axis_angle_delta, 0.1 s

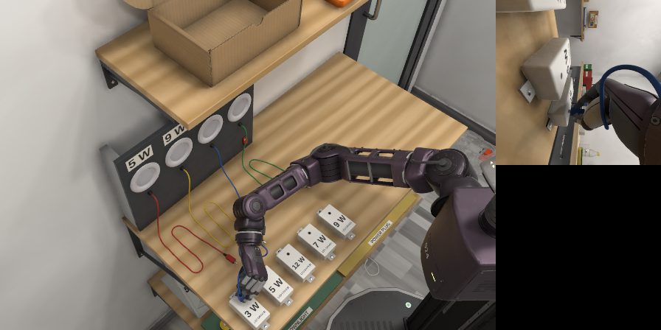R 530 20 43, 49 60 -63, -61 75 24, 0, tips 7 34 102, 13 51 106, 5 38 53, -9 36 47, -18 35 43. Base. Camera 532 448 1132, -2 -59 -81, -100 2 1

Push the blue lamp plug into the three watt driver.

position: 0.2 0.0 -0.7; rotation: -0.83 0.51 -0.20 0.6; gripper: 0.0; thumb: 1.0 2.4 -1.2; index: 0.6 -2.9 -1.5; middle: 0.0 0.0 0.0; ring: 0.0 0.0 0.0; little: 0.0 0.0 0.0
base: 0.0 0.0 0.0
